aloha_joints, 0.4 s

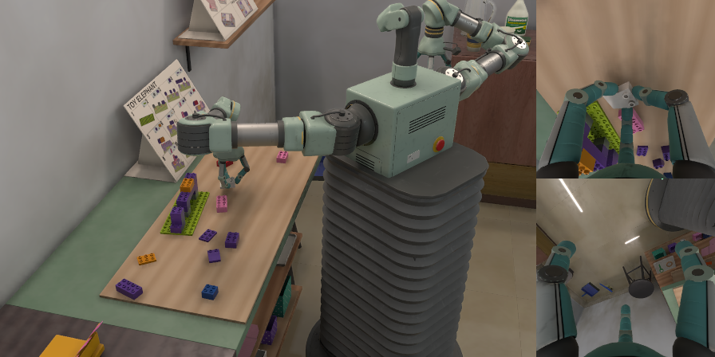R joints 122 90 -87 130 -133 155 91, 261 -429 239, 0 0 -100, 37 93 0, 142, tips 0 -82 147, 71 41 147, -71 41 147. L joints 100 62 -111 120 -120 92 -95, 411 318 51, 0 0 -100, -56 -83 0, 26, tips 0 18 143, 20 -9 145, -21 -9 145. Torso joints 345. Base. Camera -963 1225 1056, 68 -52 -52, -62 -78 -3
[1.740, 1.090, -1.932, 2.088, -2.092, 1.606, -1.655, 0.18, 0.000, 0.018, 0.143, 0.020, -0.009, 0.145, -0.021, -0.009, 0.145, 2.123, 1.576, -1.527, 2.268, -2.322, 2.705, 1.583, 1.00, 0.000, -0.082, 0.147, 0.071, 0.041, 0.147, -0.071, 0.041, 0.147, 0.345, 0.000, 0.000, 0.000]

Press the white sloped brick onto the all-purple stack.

[1.919, 1.280, -1.905, 2.065, -2.092, 1.853, -1.550, 0.08, 0.000, 0.001, 0.134, -0.011, 0.005, 0.125, 0.011, 0.005, 0.125, 2.123, 1.575, -1.527, 2.269, -2.322, 2.705, 1.584, 1.00, 0.000, -0.082, 0.147, 0.071, 0.041, 0.147, -0.071, 0.041, 0.147, 0.345, 0.000, 0.000, 0.000]
